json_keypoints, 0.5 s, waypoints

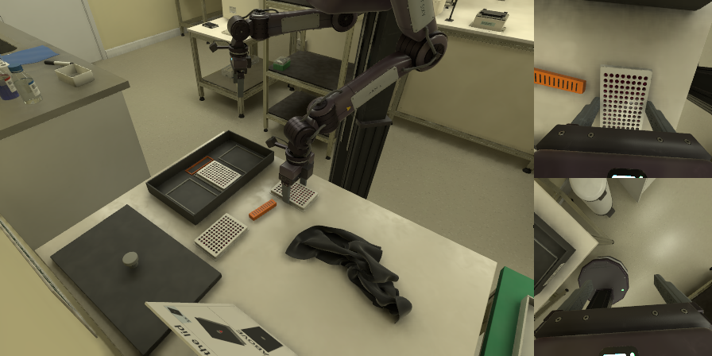R 310 -228 142, 7 0 -100, 0 -100 0, 110. L 209 239 20, 0 0 -100, -77 -64 0, 80. Base. Camera 429 866 671, -15 -72 -67, -98 21 0
{"right": {"points": [301.7, -228.2, 261.7, 309.6, -163.1, 142.0, 310.1, -293.1, 142.0]}, "left": {"points": [209.2, 239.1, 139.6, 170.3, 207.5, 19.6, 247.4, 271.1, 19.5]}, "base": [0.0, 0.0, 0.000]}

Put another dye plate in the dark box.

{"left": {"points": [209.3, 238.0, 151.1, 173.6, 209.0, 31.2, 244.5, 267.4, 31.1]}, "base": [0.1, 0.1, 0.000]}
